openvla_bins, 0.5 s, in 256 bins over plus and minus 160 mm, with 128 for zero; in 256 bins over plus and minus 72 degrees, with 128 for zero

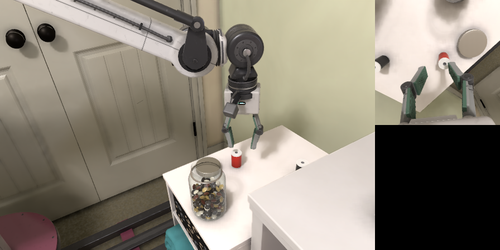R 140 45 699, 10 84 53, -96 -5 27, 44. Camera 509, -10 -84 -54

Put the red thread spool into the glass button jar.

118 124 131 128 128 128 88
